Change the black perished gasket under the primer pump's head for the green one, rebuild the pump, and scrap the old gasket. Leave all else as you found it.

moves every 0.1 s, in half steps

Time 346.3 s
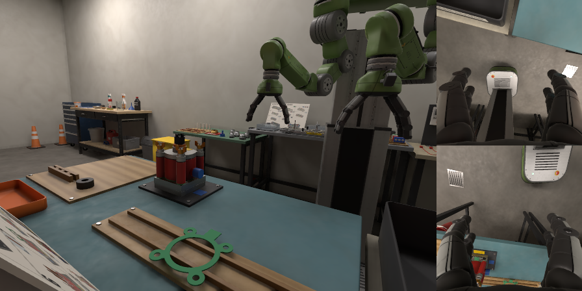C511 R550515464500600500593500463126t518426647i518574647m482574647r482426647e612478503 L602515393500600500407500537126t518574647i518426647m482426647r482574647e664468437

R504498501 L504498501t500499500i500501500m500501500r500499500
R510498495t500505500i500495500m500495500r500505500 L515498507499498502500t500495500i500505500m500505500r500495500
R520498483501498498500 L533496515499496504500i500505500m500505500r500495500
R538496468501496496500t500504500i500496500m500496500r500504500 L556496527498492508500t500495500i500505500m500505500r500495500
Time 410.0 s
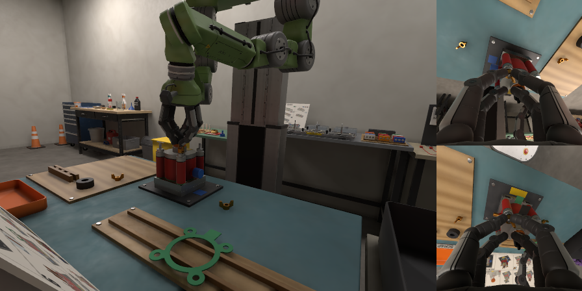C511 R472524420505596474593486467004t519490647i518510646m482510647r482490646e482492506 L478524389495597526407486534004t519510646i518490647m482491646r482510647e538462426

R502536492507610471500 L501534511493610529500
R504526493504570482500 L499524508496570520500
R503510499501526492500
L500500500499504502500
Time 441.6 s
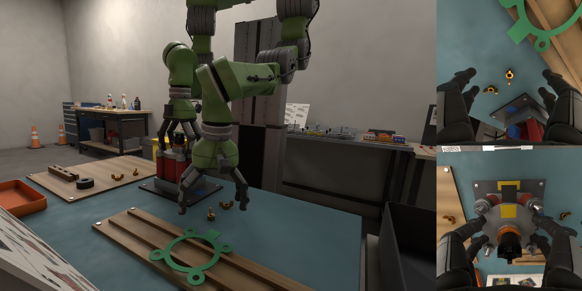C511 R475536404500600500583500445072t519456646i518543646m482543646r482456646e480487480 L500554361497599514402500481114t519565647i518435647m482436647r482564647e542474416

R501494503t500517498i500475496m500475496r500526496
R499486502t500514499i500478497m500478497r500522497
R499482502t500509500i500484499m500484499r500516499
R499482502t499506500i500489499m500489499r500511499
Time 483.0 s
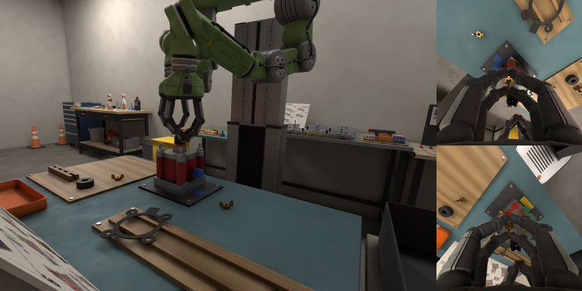C511 R469521419502599487598501520000t518494646i518508646m482506646r482492646e481479501 L480521388498599513402500480000t519506646i518492646m482492646r482506646e539473429

R525520495 L486520518
R511516499 L496516507
hold
R502498501498500499500
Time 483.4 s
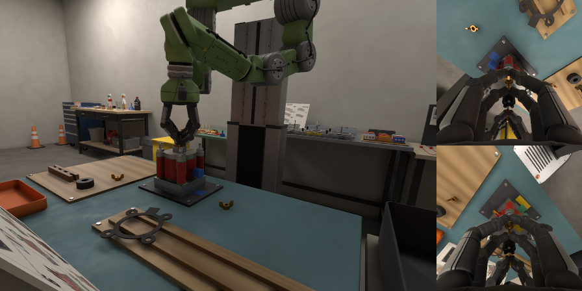C511 R472524419502599487598500520000t518494646i518508646m482506646r482492646e481481501 L478524390498599513402500480000t519506646i518492646m482492646r482506646e538475430

hold
R501498503
L501498503
hold
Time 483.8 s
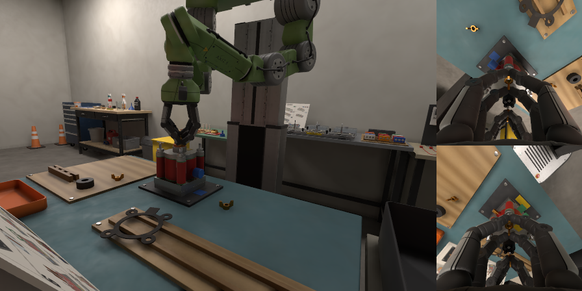C511 R472524419503599486598500520000t518494646i518508646m482506646r482492646e481481501 L478524390497599513402500480000t519506646i518492646m482492646r482506646e538475430

R500500500 L501500503
R500502500
L501502503
R501502503 L502502501
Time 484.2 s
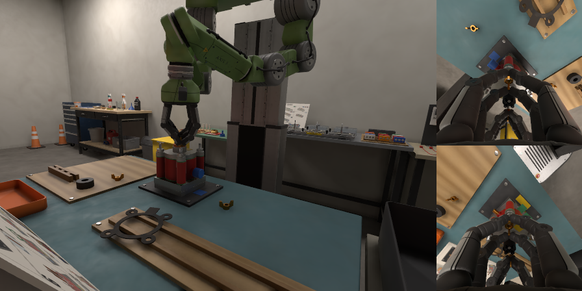C511 R472524418503599486598500520000t518494646i518508646m482506646r482492646e481481501 L478524390497599513402500480000t519506646i518492646m482492646r482506646e538475430

R501504503 L502504501
R501506503 L502504501
R502506501 L501506503
R502506501 L501508503t499486492
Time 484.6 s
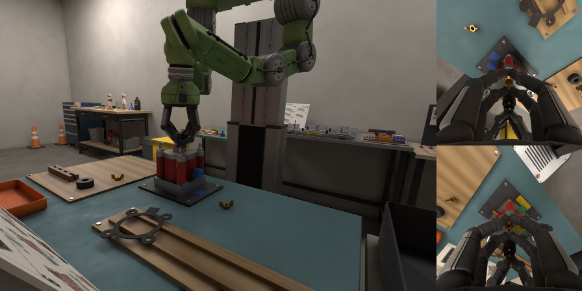C511 R472525418503599486598500520000t518494646i518508646m482506646r482492646e481481501 L478525390497599514402500480000t519506646i518492646m482492646r482506646e539476430

R501508503 L501508503
R501510503 L502508501
R501510503 L500508500
R501508503 L501506503
